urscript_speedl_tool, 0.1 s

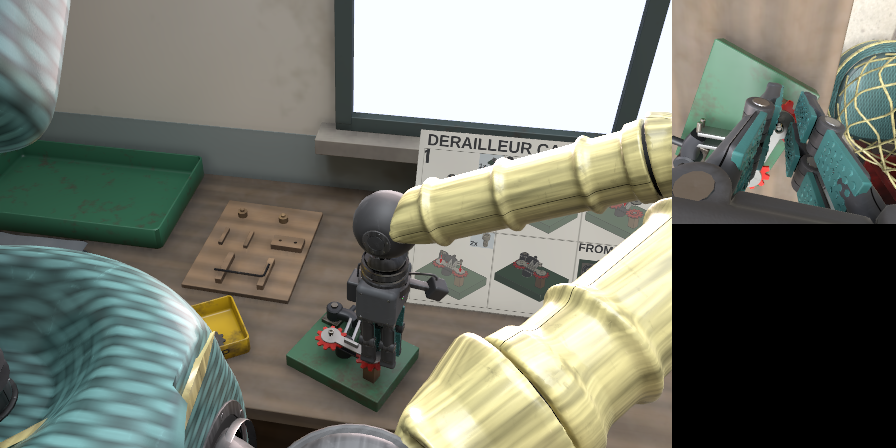R 60 800 715, 0 100 -1, -37 -1 -93, 15. Camera 897, -1 62 78, 100 1 0

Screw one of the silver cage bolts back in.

speedl(in_tool([-0.010, -0.028, -0.001, 0.00, 0.01, -1.86]), a=5)
rq_move(222)
